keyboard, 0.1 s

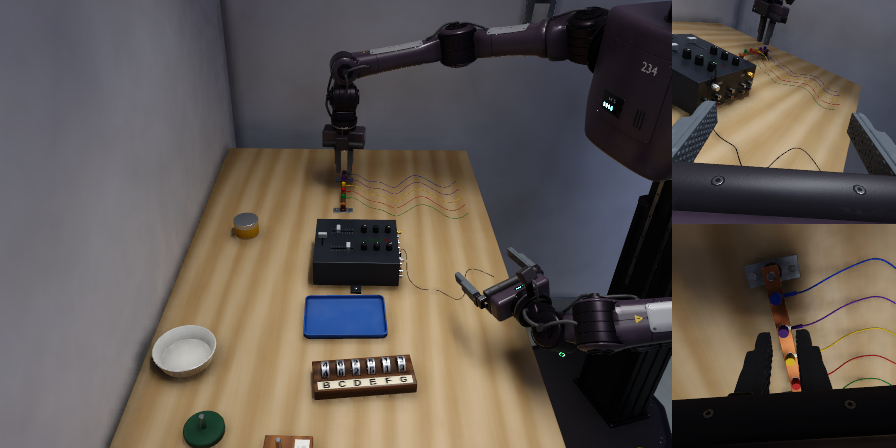R 20 785 1422, 0 100 0, 99 0 -15, 20. L 295 720 901, -36 7 93, 90 -22 37, 110. Base. Camera 1652, 0 56 83, 100 0 0

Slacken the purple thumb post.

R> d1 f6
